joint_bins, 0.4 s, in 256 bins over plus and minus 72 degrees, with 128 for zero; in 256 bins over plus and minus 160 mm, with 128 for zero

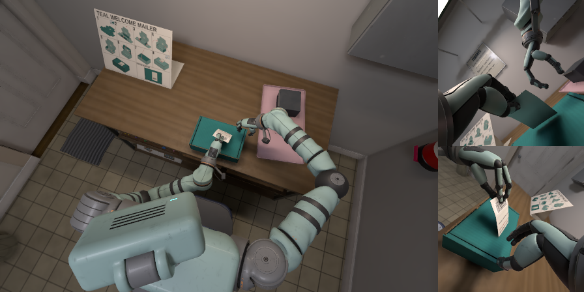R joints 78 50 -79 83 130 -58 -26, 515 -97 941, -9 0 -100, 19 98 -1, 37, tips 13 15 104, 18 64 105, 3 64 105. L joints 12 5 -50 114 -48 -68 80, 446 -4 963, 81 -1 -59, -59 2 -81, 0, tips 13 -33 104, 18 -41 105, 4 -43 105. Torso joints 282. Base. Camera 134 -80 1797, 31 8 -95, 30 -95 1

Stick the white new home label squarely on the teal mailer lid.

128 128 128 128 128 128 128 116 128 128 128 128 128 128 128 128 128 128 124 128 119 114 128 143 0 128 128 128 128 128 128 128 128 128 128 128 128 128
